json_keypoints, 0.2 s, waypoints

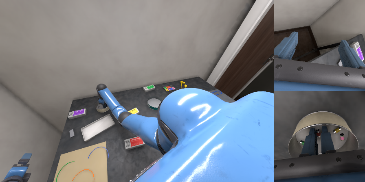R 685 -256 18, 9 5 -99, -53 85 0, 14. L 549 263 130, 81 8 -58, 40 -79 45, 94. Base. Head -46 41. Camera 88 -61 694, 52 -54 -66, -72 -69 0
{"right": {"points": [674.0, -262.1, 137.6, 693.7, -270.3, 18.4, 675.6, -241.5, 18.2]}, "left": {"points": [451.4, 253.5, 198.9, 571.8, 218.0, 155.4, 525.9, 308.6, 103.7]}, "base": [0.0, 0.0, 0.000], "head": [-0.808, 0.722]}

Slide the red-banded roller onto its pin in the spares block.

{"right": {"points": [668.1, -263.3, 137.0, 692.2, -268.9, 18.3, 674.4, -240.0, 18.2]}, "left": {"points": [451.4, 253.0, 198.0, 571.9, 217.5, 154.6, 526.0, 308.1, 102.9]}, "base": [0.4, -0.2, 0.000], "head": [-0.791, 0.727]}
